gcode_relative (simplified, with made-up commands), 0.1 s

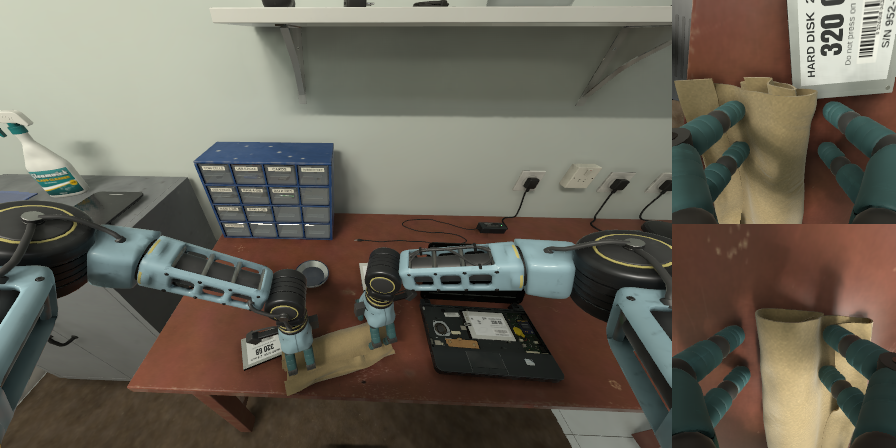R 422 -87 16, 0 0 -100, -96 -29 0, 58, tips 19 -37 131, 19 37 131, -19 37 131, -19 -37 131. L 367 89 15, 0 0 -100, 96 30 0, 58, tips 19 37 131, 19 -37 131, -19 -37 131, -19 37 131. Base. Camera 140 1 582, 77 1 -63, 2 -100 0

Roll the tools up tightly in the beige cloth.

T1 G91 G1 X0.0 Y0.0 Z0.0 A0.0 B0.0 C0.0 S48.7
T1 M100 (thumb) 0.0 2.6 0.0
T1 M100 (index) 0.0 -2.6 0.0
T1 M100 (middle) 0.0 -2.7 0.0
T1 M100 (ring) 0.0 2.7 0.0
T2 G91 G1 X0.0 Y0.0 Z0.0 A0.0 B0.0 C0.0 S48.4
T2 M100 (thumb) 0.0 -2.6 0.0
T2 M100 (index) 0.0 2.7 0.0
T2 M100 (middle) 0.0 2.7 0.0
T2 M100 (ring) 0.0 -2.6 0.0
